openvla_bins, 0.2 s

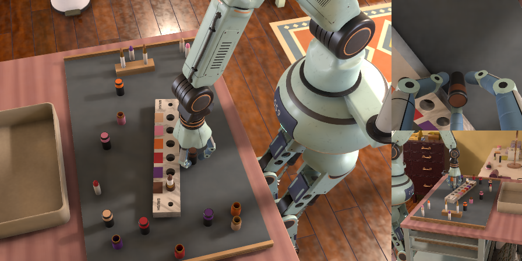R -10 68 1257, -1 61 79, 52 68 -51, 28, tips 0 -22 147, 20 11 147, -18 10 147. Base. Camera 1073, 2 -61 -79

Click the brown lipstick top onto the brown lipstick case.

128 128 128 128 128 128 31 128 132 128 125 126 128 131 126 128 128 128 128
